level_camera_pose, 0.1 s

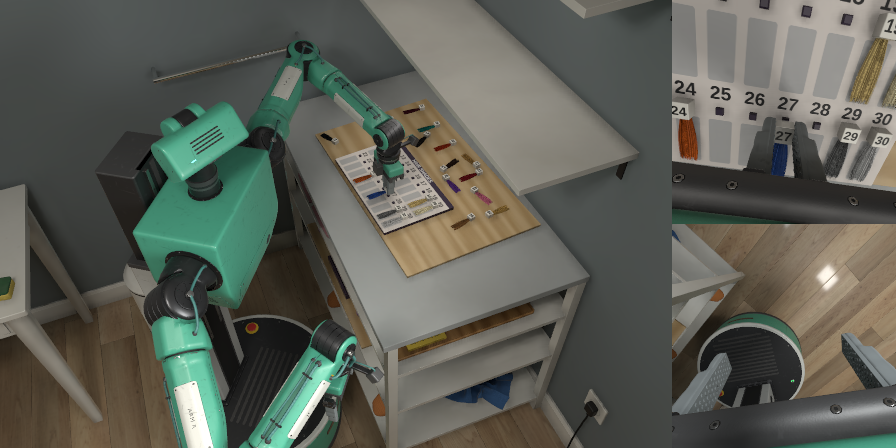R -80 1285 670, 1 100 -1, -29 -1 -96, 110. L 67 1335 1374, -1 100 -1, 38 -1 -92, 17. Base. Camera 1389, -5 73 68, 100 7 0
R480821418501600499471499404110 L517834594499600499538499408017 B500500500

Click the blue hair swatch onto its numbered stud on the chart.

L517834593499600499538499408000
